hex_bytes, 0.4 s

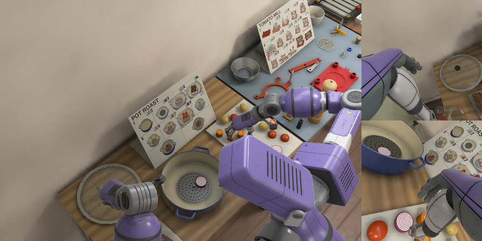R 232 1359 895, -1 100 0, -100 -1 -3, 57, tips 14 10 124, 24 83 125, 6 82 126, -10 40 66. L -182 1029 452, 0 100 0, 81 0 -59, 96, tips 15 12 123, 23 -106 124, 6 -106 125, -10 -40 67. Base. Camera 2196, -1 81 58, 100 1 0

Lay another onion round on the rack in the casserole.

7F87F086180D7FE80068A800800800800800800800800800800800800800800800800800800000800800800800800800800800800800800800800800800
